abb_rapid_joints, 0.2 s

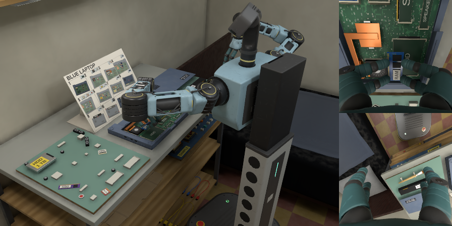R joints 113 85 -81 136 115 -110 -24, 301 -291 1043, 0 0 -100, 20 98 0, 112, tips 19 -66 131, 19 66 131, -19 66 131, -19 -66 131. L joints 112 73 -122 127 88 -79 68, 373 276 862, -1 2 -100, -97 -26 1, 18, tips 19 17 108, 19 -18 109, -19 -18 109, -19 17 109. Torso joints 637. Base. Camera -622 1084 1740, 61 -59 -53, -69 -72 0
T_ROB_R: MoveAbsJ [112.9,85.2,-81.5,135.6,114.7,-110.0,-23.7], vmax, fine, tool0;
T_ROB_R: g_MoveTo 111.7;
T_ROB_R: Set_thumb [18.6,-65.9,131.1];
T_ROB_R: Set_index [18.6,65.7,131.2];
T_ROB_R: Set_middle [-18.6,65.7,131.2];
T_ROB_R: Set_ring [-18.6,-65.7,131.2];
T_ROB_L: MoveAbsJ [111.7,73.0,-121.8,127.2,88.1,-78.6,67.6], vmax, fine, tool0;
T_ROB_L: g_MoveTo 18.4;
T_ROB_L: Set_thumb [18.6,16.9,108.5];
T_ROB_L: Set_index [18.6,-17.7,109.2];
T_ROB_L: Set_middle [-18.6,-17.8,109.2];
T_ROB_L: Set_ring [-18.6,16.7,109.2];
Set_torso [636.8];
Set_base [0.0,0.0,0.0];

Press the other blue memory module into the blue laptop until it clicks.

T_ROB_R: MoveAbsJ [113.0,85.3,-81.4,135.6,114.8,-109.9,-23.7], vmax, fine, tool0;
T_ROB_L: MoveAbsJ [107.3,54.7,-117.4,119.2,92.5,-73.8,76.8], vmax, fine, tool0;
T_ROB_L: g_MoveTo 3.8;
T_ROB_L: Set_thumb [18.6,12.0,105.6];
T_ROB_L: Set_index [18.6,-8.7,104.1];
T_ROB_L: Set_middle [-18.6,-8.9,104.1];
T_ROB_L: Set_ring [-18.6,8.4,103.6];
